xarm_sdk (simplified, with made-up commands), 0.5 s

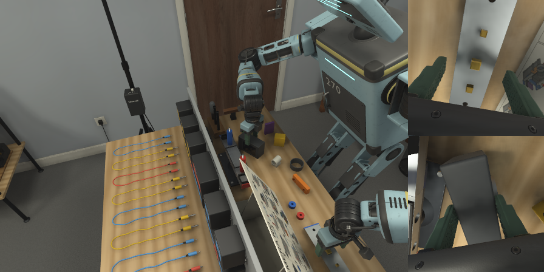R 433 -103 79, 0 0 -100, -86 -51 0, 50. L 375 438 53, 0 0 -100, 100 2 0, 77. Base. Camera 790 719 937, -12 -73 -68, -96 25 -9
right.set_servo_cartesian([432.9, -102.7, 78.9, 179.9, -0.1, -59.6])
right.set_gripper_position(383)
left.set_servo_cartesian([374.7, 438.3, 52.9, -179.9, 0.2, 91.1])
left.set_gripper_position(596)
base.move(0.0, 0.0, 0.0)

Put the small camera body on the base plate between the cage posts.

right.set_servo_cartesian([433.0, -100.2, 119.0, 179.8, -0.1, -60.1])
right.set_gripper_position(306)
base.move(0.1, 0.0, 0.0)
